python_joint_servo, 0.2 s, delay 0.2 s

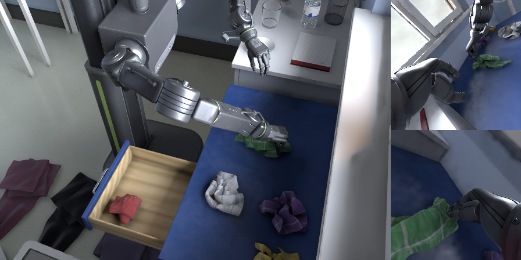R joints -67 146 34 102 20 -17 102, 585 -146 162, 15 8 -98, 87 46 17, 0, tips 14 38 105, 22 42 106, 5 41 106, -9 36 48, -18 35 43. L joints 108 57 -117 136 34 -37 70, 457 82 271, 26 -22 -94, -72 61 -34, 40, tips 13 -13 105, 20 -65 106, 5 -65 105, -8 -34 56, -18 -33 50. Torso joints 565. Base. Camera 606 -992 1217, -23 60 -77, 95 32 -3
right.servo_j([-1.161, 2.550, 0.590, 1.777, 0.353, -0.304, 1.774])
right.gripper.move(0.000)
right.move_thumb(0.014, 0.038, 0.105)
right.move_index(0.022, 0.042, 0.106)
right.move_middle(0.005, 0.041, 0.106)
right.move_ring(-0.009, 0.036, 0.048)
right.move_little(-0.018, 0.035, 0.043)
left.servo_j([1.892, 1.003, -2.042, 2.373, 0.593, -0.654, 1.221])
left.gripper.move(0.040)
left.move_thumb(0.013, -0.013, 0.105)
left.move_index(0.020, -0.065, 0.106)
left.move_middle(0.005, -0.065, 0.105)
left.move_ring(-0.008, -0.034, 0.056)
left.move_little(-0.018, -0.033, 0.050)
torso.move(0.565)
base.move(0.000, 0.000, 0.000)

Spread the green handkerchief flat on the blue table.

right.gripper.move(0.045)
right.move_thumb(0.012, 0.011, 0.103)
right.move_index(0.020, 0.067, 0.105)
right.move_middle(0.005, 0.066, 0.104)
right.move_ring(-0.009, 0.034, 0.054)
right.move_little(-0.017, 0.033, 0.049)
left.move_thumb(0.013, -0.014, 0.105)
left.move_middle(0.005, -0.066, 0.105)
